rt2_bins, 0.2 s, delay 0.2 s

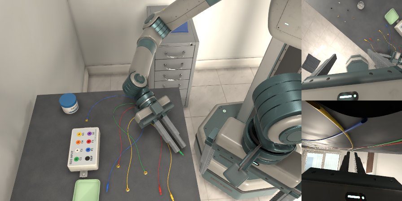R 586 -162 21, 25 91 -34, -96 27 1, 16. L 719 35 268, 0 0 -100, 0 -100 0, 128. Camera 976 16 784, -50 -38 -78, -60 80 0

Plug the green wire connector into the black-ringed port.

0 128 128 125 128 128 128 223 128 128 128 128 128 128 0
